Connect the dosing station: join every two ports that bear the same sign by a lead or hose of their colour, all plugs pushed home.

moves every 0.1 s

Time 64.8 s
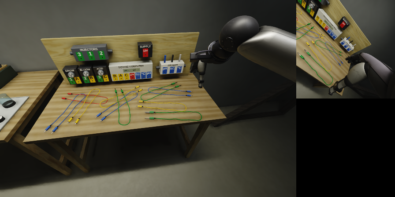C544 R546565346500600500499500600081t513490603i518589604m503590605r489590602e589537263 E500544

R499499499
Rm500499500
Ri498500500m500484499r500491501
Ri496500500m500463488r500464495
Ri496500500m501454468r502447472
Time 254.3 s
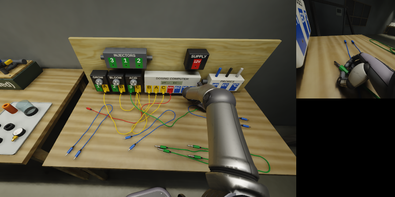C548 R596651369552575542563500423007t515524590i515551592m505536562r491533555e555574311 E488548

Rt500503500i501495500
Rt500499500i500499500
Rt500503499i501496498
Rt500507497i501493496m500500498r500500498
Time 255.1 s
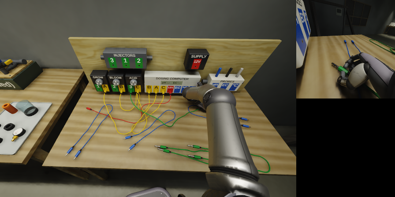C548 R596651369552575542563500423004t515526591i517548591m505536558r491534553e555574311 E488548

R500498499m500500497r500500498
R500496500
R500494500
R499492499i501490495m500500498r500500498
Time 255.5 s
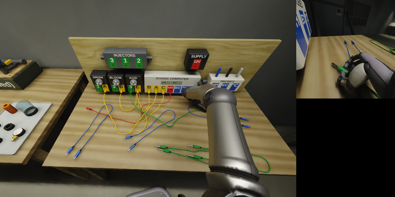C548 R596650369552575542563500423004t515526591i517548591m505536556r491534552e555573311 E488548

R499493499
hold
Rt501510495i499493496m500501498r500500498
Rt501507497i498496498
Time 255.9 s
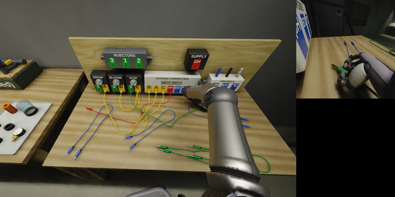C548 R596649369552575542563500423004t515525591i518547591m505537553r491534551e556572311 E488548

Rt500507497m500501499r500500498
Rr500501498
Rr500501498
Rt500504499i500497499
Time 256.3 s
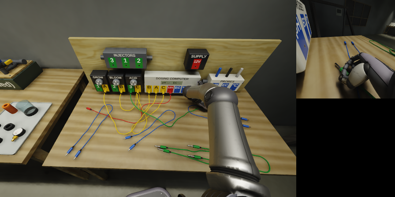C548 R596649369552575542563500423000t515532589i517543589m505538553r491535548e556572311 E488548

Rt500500502i499500502m500499507r500499505
R499495499t500502502i500499502m500499510r500498508
R499486498t500503501
R500484498t500504500i500499500r500500503
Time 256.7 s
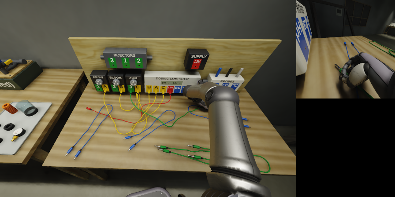C548 R596647369552575542564500423000t515533591i516543592m505536562r491533555e556570311 E488548

Rt500503498i500497498m500500501
Rm500500498r500500498
Rm500500497
Rr500500497
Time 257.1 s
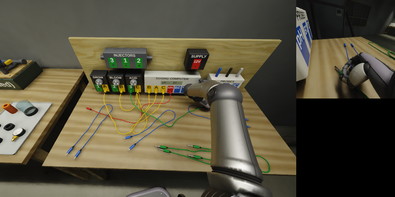C548 R596645369552575542564500423000t514533590i516542591m505536560r491534554e557568310 E488548

R501496499501496498500t500501499i500499499r500500499
R503492498502489496500t500495500i499506500m500500501r500500501
R506486497504480493500t500490502i498513501m500500502r500500502
R509481495506472490500t500488501i498515501r500500502
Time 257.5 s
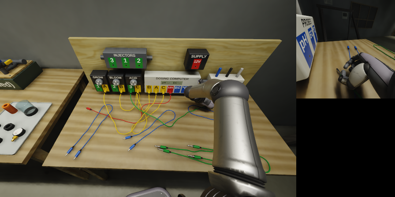C548 R598642369549571551574498433004t514527591i515551592m505536561r491534554e558564309 E488548

R510478494507467490500i499510500m500500502
R510478494508464490500
R509478493507463492500
R507479493507463493500
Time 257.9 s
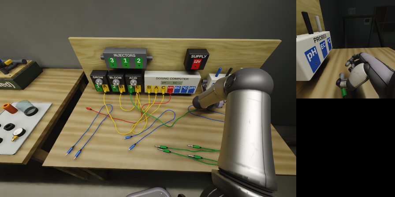C548 R600636369533561572593493463014t514521591i514558591m505536563r491534555e560551305 E488548

R505480492505462495500
R502481492504461496500
R499483492502461496500
R496484493500461496500
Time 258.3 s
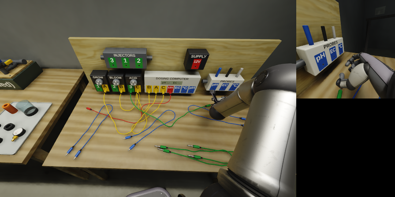C548 R601628366497556583599489511014t514520591i514558591m505536563r491534555e569543297 E488548

R492486493498461496500
R490487493495461496500
R489490493493461494500
R489492494490462492500
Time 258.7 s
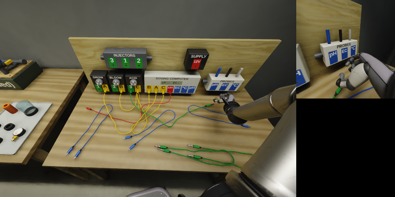C548 R597625364465561571583486553014t514520591i514558591m505536563r491534555e581540285 E488548

R490496496488463490500e519500478
R492499498487464488500e510501489
R496502501487466486500e502504501
R500504504487466485500e493507515
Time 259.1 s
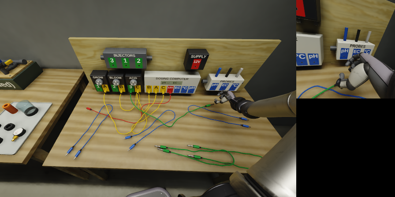C548 R594625363451575543553487584014t514520591i514558591m505536563r491534555e585540280 E488548

R506507507487467484500
R512510511487466484500
R516514515487466484500
R520517517489467485500
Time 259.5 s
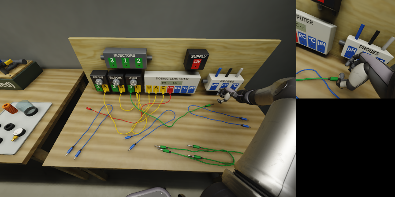C548 R599629366455588512515494599014t514520591i514558591m505536563r491534555e580546291 E488548

R517522515491472488500
R507528509494481492500
R498527504497490495500
R494518501
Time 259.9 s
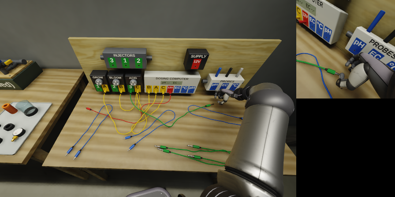C548 R602638369462593497492501600014t514520591i514558591m505536563r491534555e578563299 E488548

hold
hold
hold
R491506499i500501500
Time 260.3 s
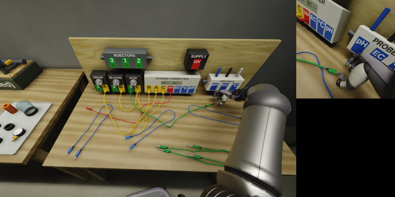C548 R601639369463593497492500600014t514520591i514558591m505536563r491534555e578564300 E488548

R482514498
R478519498
R480519499
R486518499
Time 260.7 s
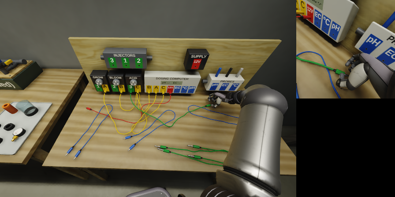C548 R595646369463593497492500600015t514520591i514559591m505536563r491534555e576563301 E488548

R490517499
R495516499e503511500
R497513499501500500500
R499508499
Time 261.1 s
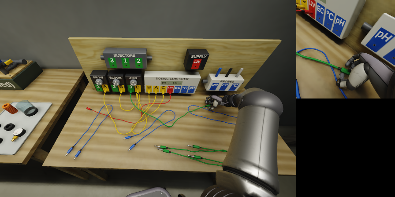C548 R593651369463593497492500600015t514520591i514559591m505536563r491534555e576567301 E488548

hold
hold
Rt500505499i500496500
Ri500495500
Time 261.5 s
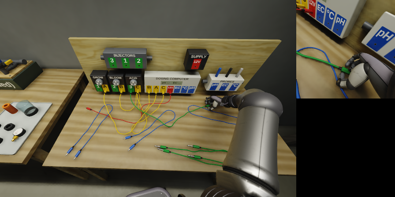C548 R593652369463593498492499600012t514522591i514557591m505536562r491534555e576567301 E488548

Rt500504500i500495500
Ri501495500
Ri500495500
Rt500502500i500495500
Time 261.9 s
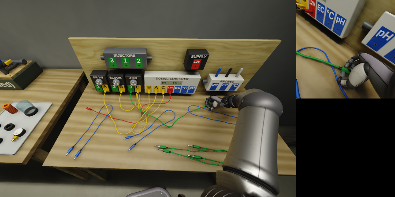C548 R593652369463593498492499600006t514525591i515551592m505536562r491534555e576567301 E488548

Rt500503500i500495500
Ri500500499
R499500499t500500499i500498499
Rt501504497i501494497m500500498r500501498
